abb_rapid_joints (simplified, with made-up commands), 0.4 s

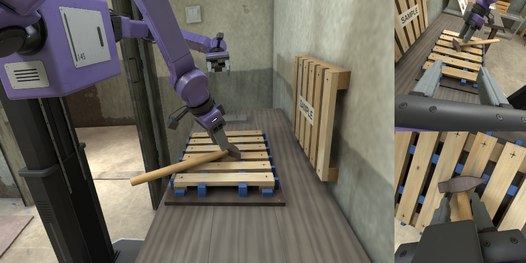R joints 125 -3 19 109 -22 3 -1, 489 -54 898, 28 31 -91, 55 -83 -11, 38. L joints 81 82 80 98 140 74 -121, 470 278 1044, 10 -92 -37, -99 -11 0, 60. Torso joints 830. Base. Camera 554 -709 1193, -18 91 -36, 98 15 -10
T_ROB_R: MoveAbsJ [124.9,-3.1,18.9,108.5,-21.7,3.4,-1.2], v10, fine, tool0;
T_ROB_R: g_MoveTo 37.8;
T_ROB_L: MoveAbsJ [81.0,82.2,80.0,97.6,139.8,74.0,-121.1], v10, fine, tool0;
T_ROB_L: g_MoveTo 59.5;
Set_torso [830.2];
Set_base [0.0,0.0,0.0];

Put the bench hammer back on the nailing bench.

T_ROB_R: MoveAbsJ [119.5,-4.9,17.5,105.1,-22.3,6.5,-2.2], v80, fine, tool0;
T_ROB_L: MoveAbsJ [81.0,82.2,80.0,97.7,139.8,74.0,-121.1], v10, fine, tool0;
Set_base [-0.1,0.0,0.0];
